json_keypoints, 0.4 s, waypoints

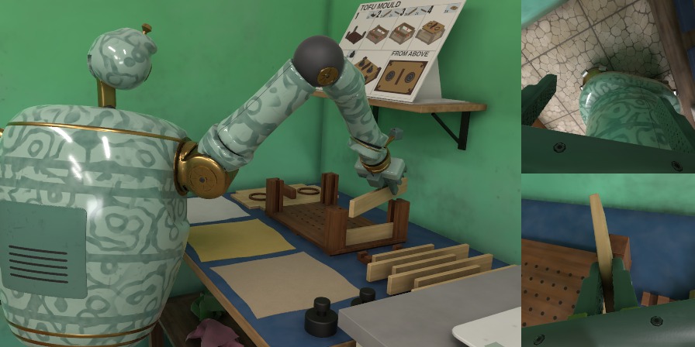R 430 -617 977, 66 -31 -68, -43 -90 -1, 11. L 325 165 637, 0 0 -100, 0 -100 0, 110. Base. Camera -852 -573 1307, 95 22 -23, 23 -97 2
{"right": {"points": [351.1, -579.7, 1058.7, 437.2, -602.5, 976.8, 423.7, -630.8, 976.5]}, "left": {"points": [324.7, 164.7, 757.4, 324.6, 99.8, 637.3, 324.6, 229.8, 637.5]}, "base": [0.0, 0.0, 0.000]}

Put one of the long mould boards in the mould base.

{"right": {"points": [411.8, -553.6, 1058.7, 499.7, -540.4, 977.5, 500.2, -560.6, 977.3]}, "left": {"points": [324.7, 164.8, 757.4, 324.6, 100.0, 637.3, 324.6, 230.0, 637.5]}}
